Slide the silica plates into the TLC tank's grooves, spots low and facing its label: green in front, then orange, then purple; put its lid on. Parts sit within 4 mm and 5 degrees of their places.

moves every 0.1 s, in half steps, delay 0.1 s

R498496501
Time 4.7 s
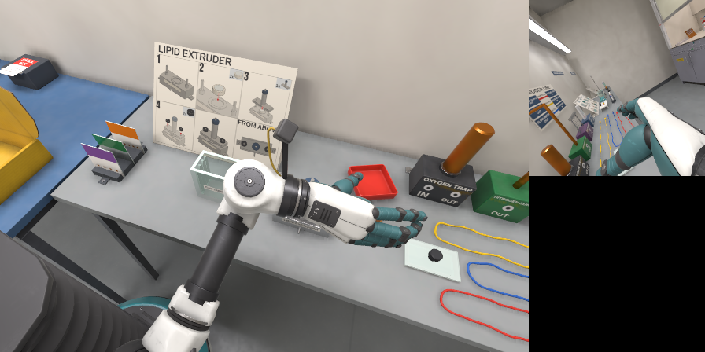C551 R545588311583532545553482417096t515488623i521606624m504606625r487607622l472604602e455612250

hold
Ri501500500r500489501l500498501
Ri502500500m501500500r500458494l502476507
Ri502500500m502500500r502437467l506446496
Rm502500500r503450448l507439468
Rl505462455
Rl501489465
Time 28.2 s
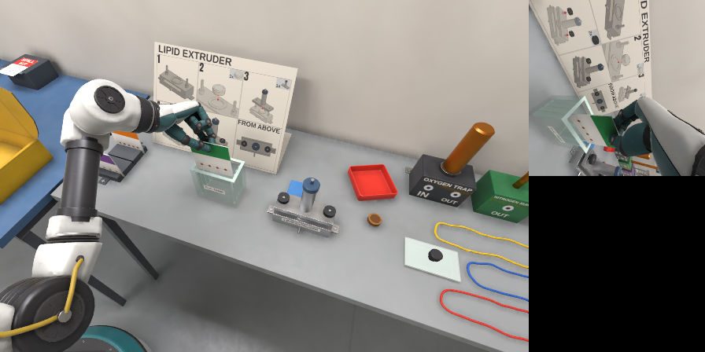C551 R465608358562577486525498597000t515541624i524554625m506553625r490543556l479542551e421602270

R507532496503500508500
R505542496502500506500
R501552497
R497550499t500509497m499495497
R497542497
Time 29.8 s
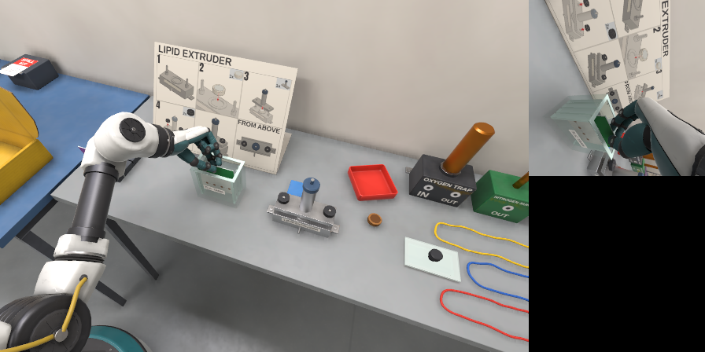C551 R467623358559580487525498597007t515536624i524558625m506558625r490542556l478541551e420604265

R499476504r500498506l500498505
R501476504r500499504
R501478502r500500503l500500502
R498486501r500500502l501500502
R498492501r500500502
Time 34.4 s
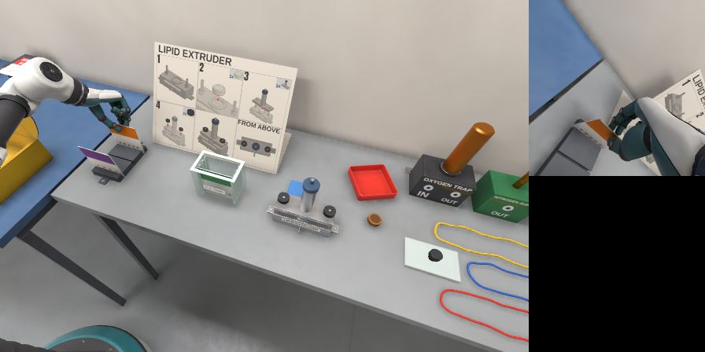C551 R393632403526596487532505595007t516535624i524557626m506557625r490540566l478539560e370584306

Rt500504500i500494500m500495500
Rt500504500m500496500
Rt500501500i499498499m499500500
Rt501506498i499497498m500499499r500500499l501500499
Rt501510496i498496498m500497498r500500497l501500497
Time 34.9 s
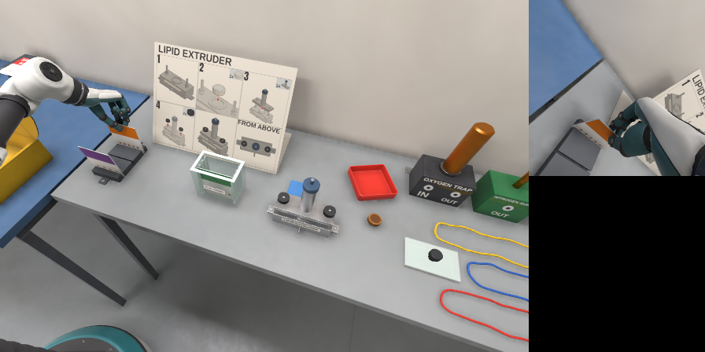C551 R393632403526596487532505595000t515538625i524552626m506553625r490540566l478539560e370584306

Rt501511496i498494498m500495498
Rr500500497l501500497
R497486499i499493498r500500497l501500497
R497468499
R497446499r500500497l500500498
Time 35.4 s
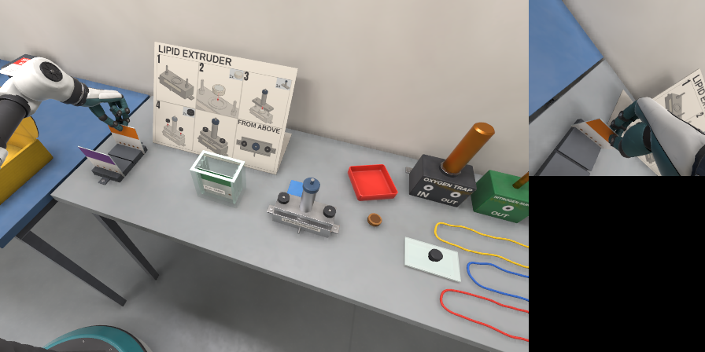C551 R393631403526596487532505595000t515540624i524552626m507552625r490540561l479539555e370583306

R497432499t501510496r500500497l500500498
R499416498
R499398498t501511496i498495498m499495497r500501498l500501498
R510396492
R530408482
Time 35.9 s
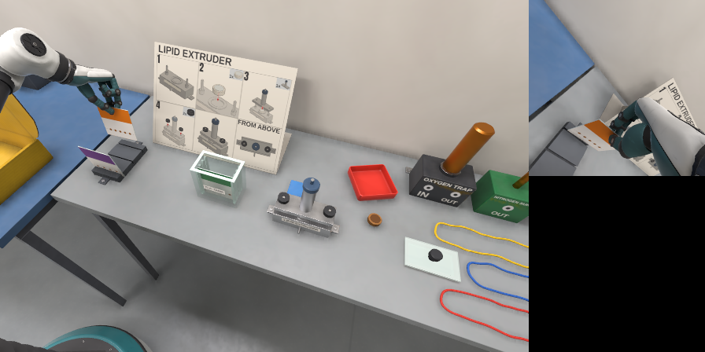C551 R393612403526596487532504595000t515539624i524551626m506552625r491540558l479540552e369580309

R557430470502500499500r499501499l500501499
R581454458
R595476451501500497500
R598484448r500502499l500501499
R598486446501502497500
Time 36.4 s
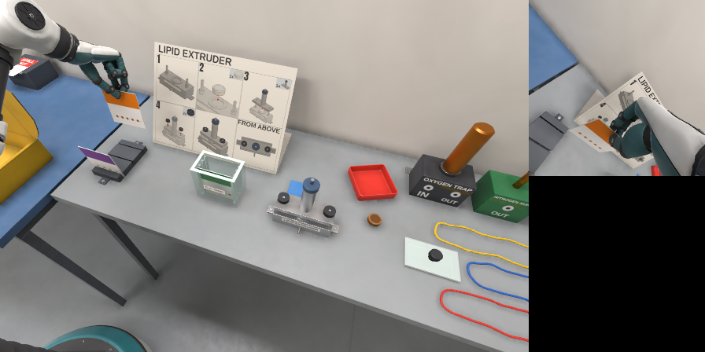C551 R411599395527596489531503595000t514539624i524551626m506552625r490541556l478541551e382586305

R594486447503502497500
R595484444503500495500
R595484443501500496500
R594486441501500496500
R594486441501500496500
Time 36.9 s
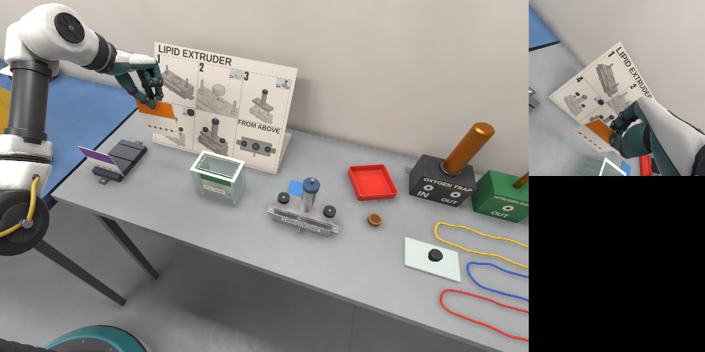C551 R436596381529595490532500595000t514539624i524551626m506552625r490543556l478542551e402592296

R593486439503500495500
R591486438503502495500
R585494439500500494500
R576500445500500494500
R557512455
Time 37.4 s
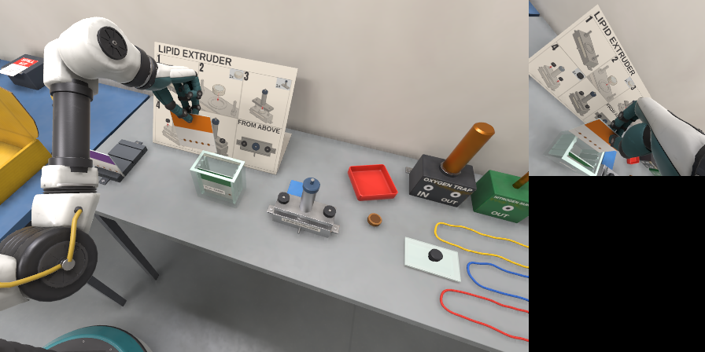C551 R460595367534594491532498595000t514539624i524551626m506552625r490543556l478542551e426591280

R534522469501500497500
R514524485
R503510495
hold
hold
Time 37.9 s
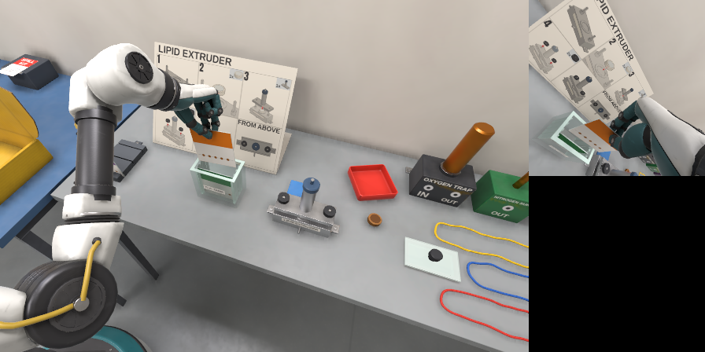C551 R467599362535593491532497595000t514539624i524551626m506552625r490543556l478542551e432591273

hold
R499500498509500501500
R500506500515502501500
R499514498513502500500
R497518499
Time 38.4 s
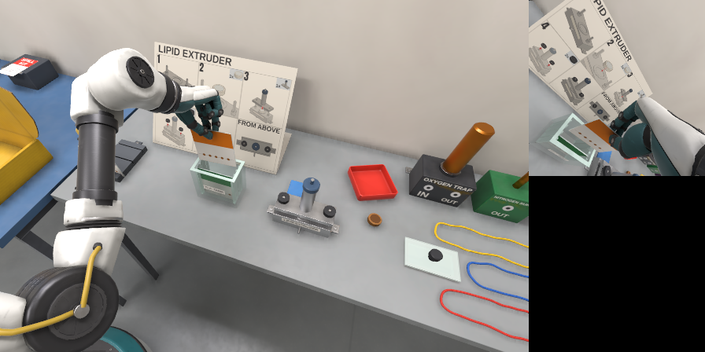C551 R467601362534594497533491594000t514539624i524551626m506552625r490543556l478542551e434591268

R494516500
R492516501501500502500
R494516500501500504500
R499518498502500506500
R505520496504500505500
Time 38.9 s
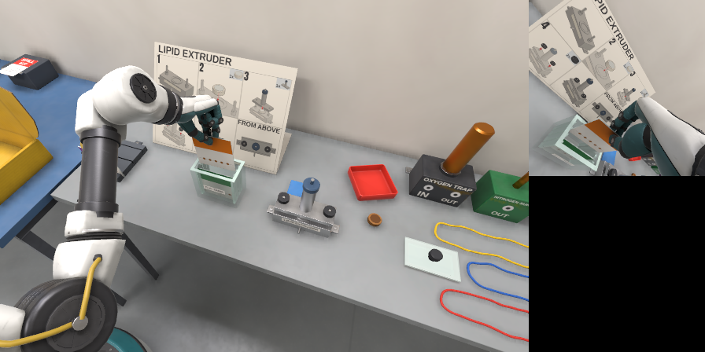C551 R466606363533594499533490594000t514539624i524551626m506552625r490543556l478542551e434593267

R506526494504500505500
R504536494502500506500
R503544497502500506500
R501554497
R499556498
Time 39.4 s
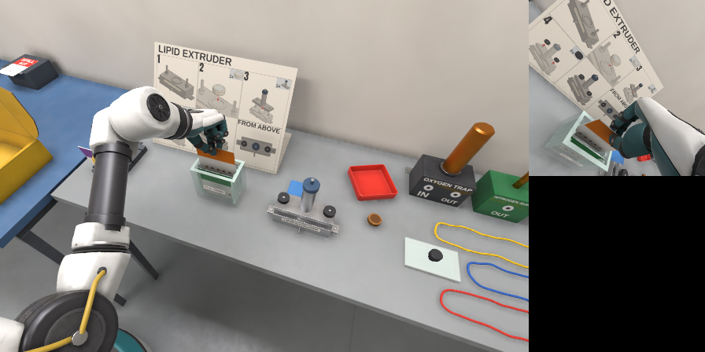C551 R468616362528596500534490594000t514539624i524551626m506552625r490543556l478542551e434594262

R497548499
R496534499
R497516499
hold
hold
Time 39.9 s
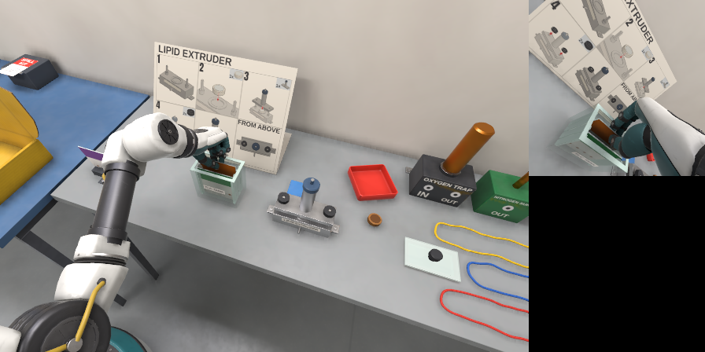C551 R468626362528596501533490594000t514539624i524551626m506552625r490543556l478542551e431597261

hold
Rt501505499i499497499m500498499
R497494499t501500500i500499500m500499500
R497492499t500498500i500502500m500502500
R497488499t500496500i500504500m500504500
R497482499t500493500i501511500m500509500r500499502l500499501
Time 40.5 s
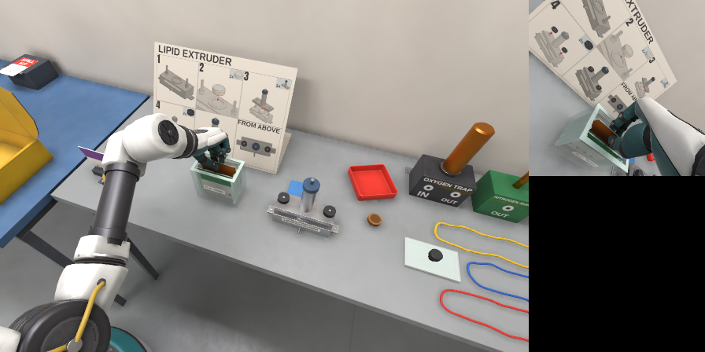C551 R468625362528596501534490594001t515537624i524553626m506554625r490543556l478542551e431597261

R497478499i500510500r500497503l501498505
R498476501t500497500r500498506l500499504
R497476499i500502500r500499504l501498504
R497480499l500499504
R499486498r500500502l501499504
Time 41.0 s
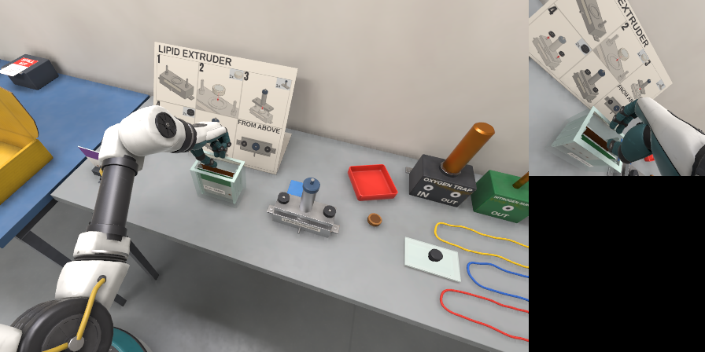C551 R468621362528596501534489594016t515531624i524563626m506562625r490540561l478539556e433596262

Rr500500502
Rr500500502
Rr500500502l500500501
Rr500500502
Rr500500502
R486492503501500504500
R465482508503498508500
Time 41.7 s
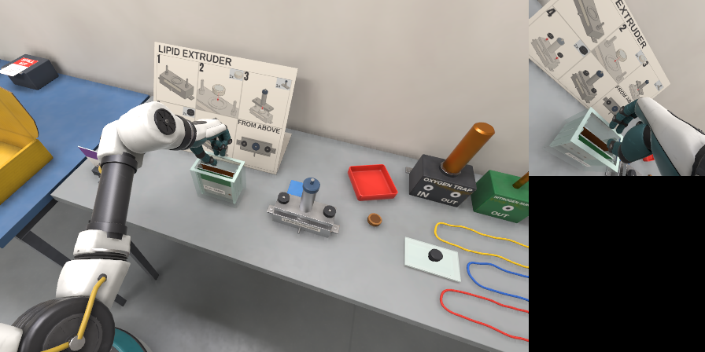C551 R468620362528596501534490594016t515531624i524563626m506562625r490540565l479539560e433595262

R437478515503498514500
R412480521505498520500
R396488525505498526500
R392496524505498528500
R389502523505498528500
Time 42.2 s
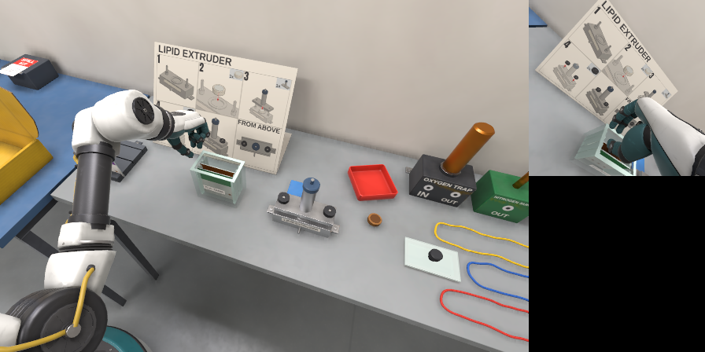C551 R448617367512599504534492594016t515531624i524563626m506562625r490540566l479539560e424600268

R389504521505498528500
R388504519503498528500
R388504519503498528500
R388506517503498528500
R388506517505498526500
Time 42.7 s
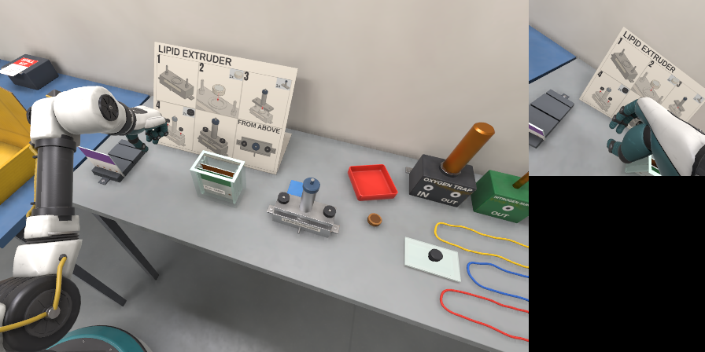C551 R420619372488599507533497594016t515531624i524563626m506562625r490540566l479539560e407607274

R389506516505498526500
R395506514503496527500
R411504511502498525500
R433504508502498518500
R459502503502500512500
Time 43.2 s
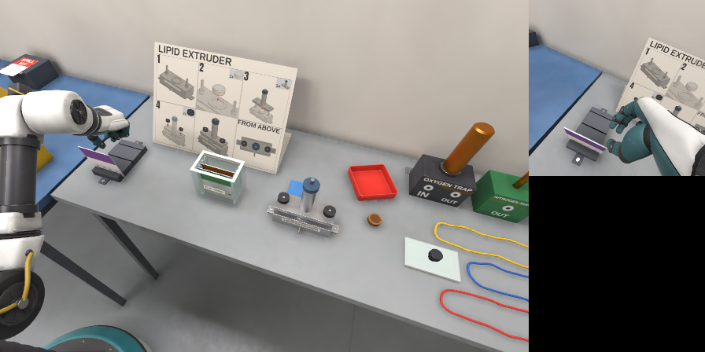C551 R394621376466594509532502595016t515531624i524563626m506562625r490540566l479539560e391610276

R481500500
hold
hold
hold
hold
R482506498509500497500
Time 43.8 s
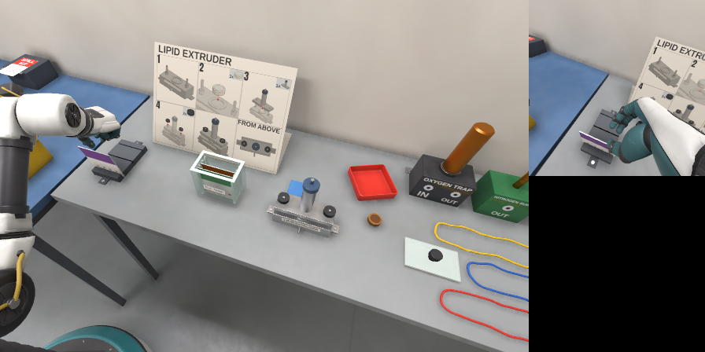C551 R390621376463592510532503595016t515531624i524563626m506562625r490540566l479539560e390610276

R468516498515500493500
R465534497515500493500
R476544498513500496500
R489546498
R495536497
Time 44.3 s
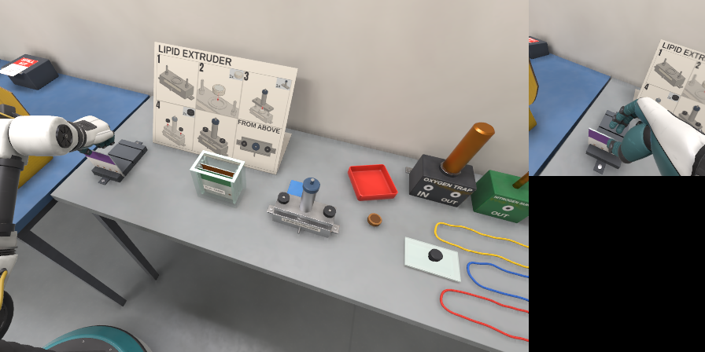C551 R384630376466592519532492595016t515531624i524563626m506562625r490540566l479539560e382614268

R499518498
hold
R497496499
hold
hold
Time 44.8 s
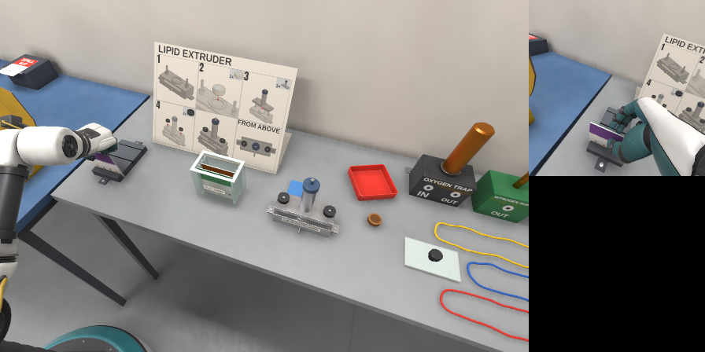C551 R384633376466592520532492594016t515531624i524563626m506562625r490540566l479539560e382614268

Rt500504500i500494499m500495500
hold
Rt500504500i500494500m500495500
Rt500504500i500496500m500495500
Rt500504500i500496500m500495500
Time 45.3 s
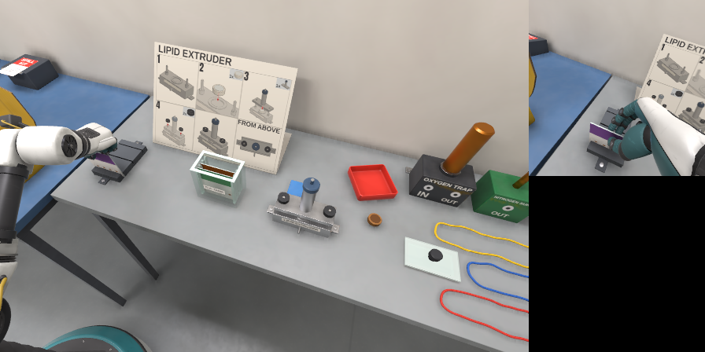C551 R384633376466592520532492594005t515536624i524556625m506556625r490540566l479539560e382614268

Rt500504500i500495500m500495500
Rt500504500i500496500m500496500
Rt501502499i499499499m500499499
Rt501507498i499499499m500498498r500500499l500500499
Rt501511496i498497498m500496497r500500497l501500497
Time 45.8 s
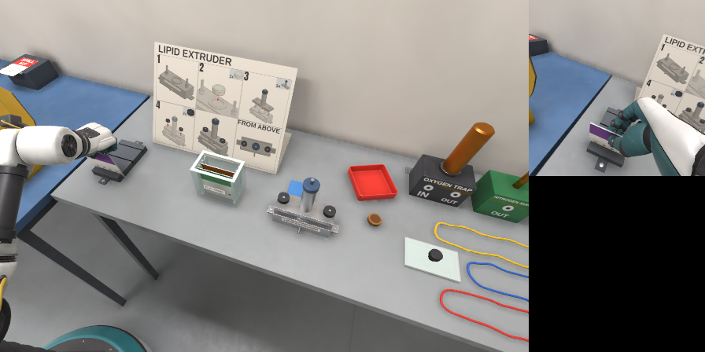C551 R384633376466592520532492594000t515539624i524553625m506553625r490540566l479539559e382614268

Rt501511496i499496498
Ri499494498m499494497r500500497l501501497
Rr500500497l501501497
hold
Rr500500497l500500498
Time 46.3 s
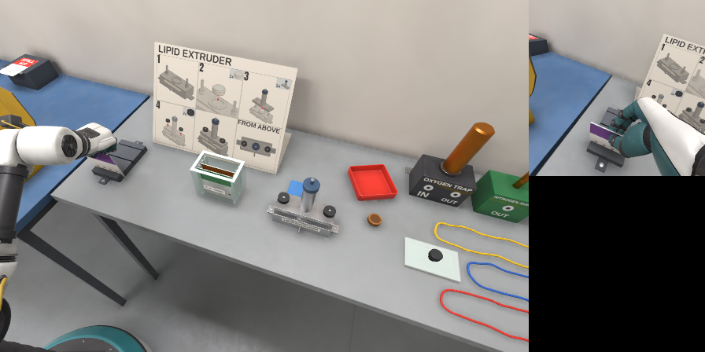C551 R384633376466592520532492594000t515540624i524552625m506552625r490540561l479540555e382614268

R497494499
R497478497m500495498r500501497l500500498
R499460496
R499442496
R499432496i499496498r499501499l500501499
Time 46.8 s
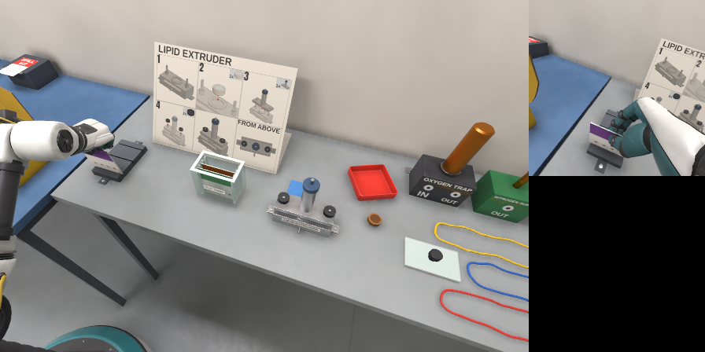C551 R384627376466592520532492594000t515540624i524552625m506552625r491541557l479540552e382614269

R497414499
R499402498
R506394500499500498500r500501499l500501499
R518402504497502499500
R548430517495508497500
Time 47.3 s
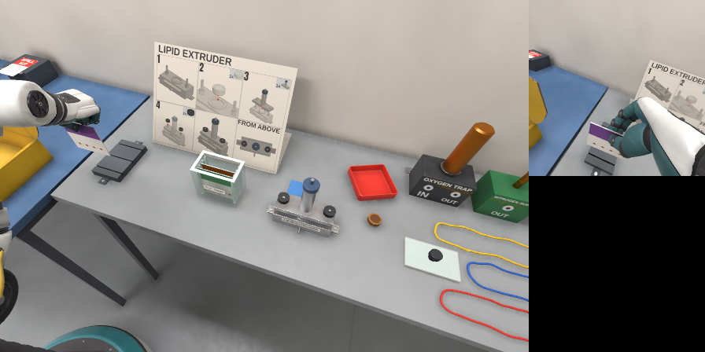C551 R386604376467592520532492594000t515540624i524553625m506552625r490542556l478541551e384608280

R575462527493512498500
R587472527492512496500
R580466519494510494500
R559466512496508493500
R538472506496506495500
